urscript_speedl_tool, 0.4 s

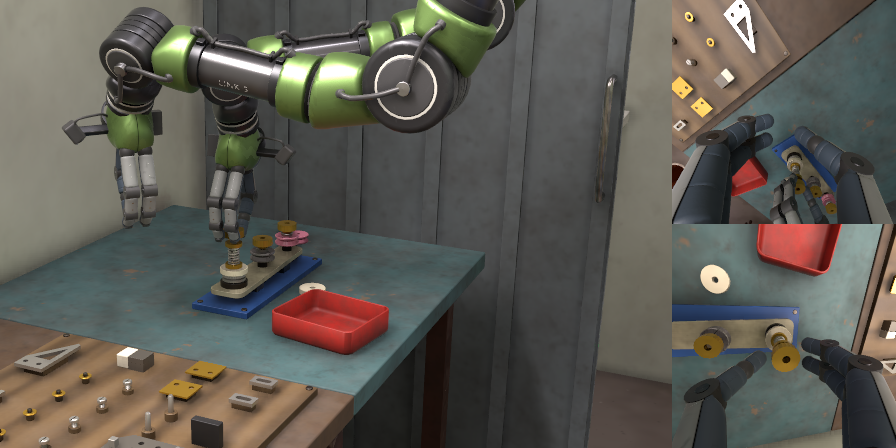R -136 445 1383, -5 98 -17, -27 -18 -95, 38, tips 0 -28 145, 12 27 146, -12 27 147. L -260 390 1278, 0 100 0, -42 0 91, 23, tips 0 20 145, 12 -19 146, -12 -19 146. Base. Camera 560, 1 30 95, 100 -2 0

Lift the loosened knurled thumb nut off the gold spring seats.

speedl(in_tool([0.005, 0.003, 0.001, -0.01, -0.39, 2.20]), a=5) # right
rq_move(178) # right
set_thumb([0.000, 0.000, 0.000]) # right
set_index([0.000, 0.000, 0.000]) # right
set_middle([0.000, 0.000, 0.000]) # right
speedl(in_tool([0.000, 0.000, 0.000, 0.00, 0.00, 0.00]), a=5) # left
rq_move(208) # left
set_thumb([0.000, 0.000, 0.000]) # left
set_index([0.000, 0.000, 0.000]) # left
set_middle([0.000, 0.000, 0.000]) # left
set_base([0.000, 0.000, 0.000])
